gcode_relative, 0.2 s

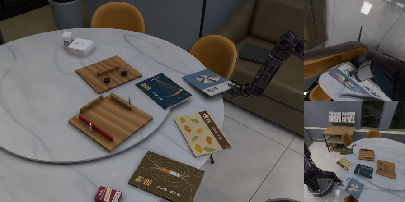R 269 -611 15, 40 -92 0, 0 0 -100, 1, tips 13 32 104, 19 45 105, 5 46 105, -10 46 102, -23 44 92. Base. Camera 857 697 1020, -10 -77 -63, -99 11 2

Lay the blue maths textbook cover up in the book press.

G91 G1 X-0.1 Y0.4 Z37.0 A0.0 B0.0 C0.0 S0.0
